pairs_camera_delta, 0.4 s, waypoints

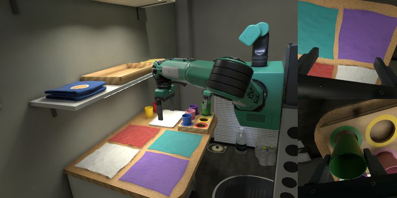R 405 47 1397, -5 92 38, -51 30 -80, 63. L 82 64 923, 10 95 30, -51 31 -80, 110. Base. Camera 601, -10 -95 -30

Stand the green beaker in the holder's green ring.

R: position x=+1 y=+10 z=+3 rotation rx=+0.1 ry=+0.0 rz=-0.4 grip=-3 | L: position x=+0 y=-1 z=+0 rotation rx=+0.0 ry=+0.0 rz=+0.1 | base forward=+0 left=+0 turn_left=+0.0
